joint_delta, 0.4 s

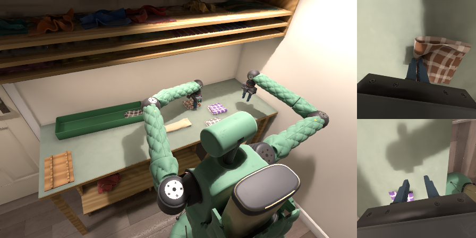R joints 126 89 -115 107 94 -100 -76, 601 -667 133, 0 0 -100, -100 -7 0, 39. L joints 97 -7 -103 66 102 -80 -21, 801 -322 16, 0 0 -100, 100 -4 0, 5. Torso joints 457. Base. Camera -263 420 1045, 64 -36 -68, -45 -89 4

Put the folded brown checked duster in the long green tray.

R500500500501500499500500 L509500512492503484493502
